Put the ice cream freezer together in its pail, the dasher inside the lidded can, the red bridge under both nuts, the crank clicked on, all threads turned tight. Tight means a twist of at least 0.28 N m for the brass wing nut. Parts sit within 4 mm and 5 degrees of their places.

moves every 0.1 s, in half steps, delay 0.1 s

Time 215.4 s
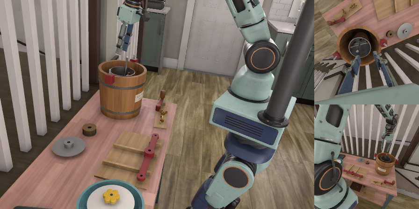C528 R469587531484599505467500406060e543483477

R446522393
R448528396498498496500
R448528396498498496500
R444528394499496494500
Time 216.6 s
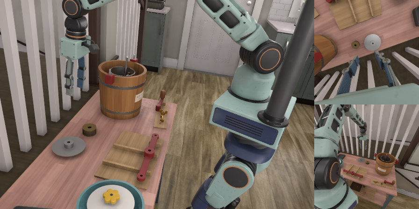C528 R436611466496600502474501404060e519507451

R477608458495496496500
R488616477496496497500
R495618491
R497608499497498499500
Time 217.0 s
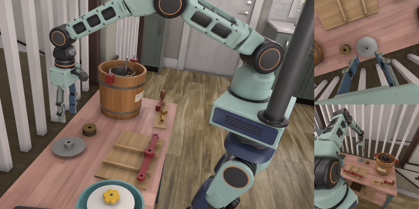C528 R433636459499600500476500403060e511523450

R499594503
R499566503
R500538500
R500516500
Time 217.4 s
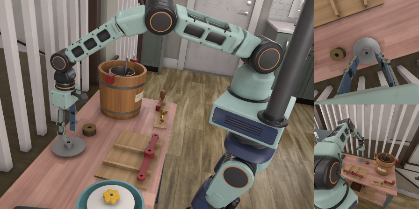C528 R433651459500600499476499403060e507533451

hold
hold
hold
hold
R500512500502500499500
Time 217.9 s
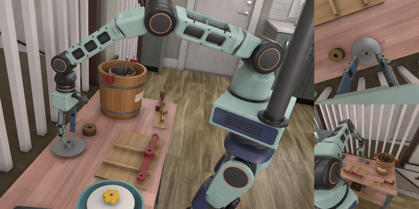C528 R433652460500600499476499403060e507533451

R502526499
R502540499
R500542500500498500500e496532493
R500534500e496528493
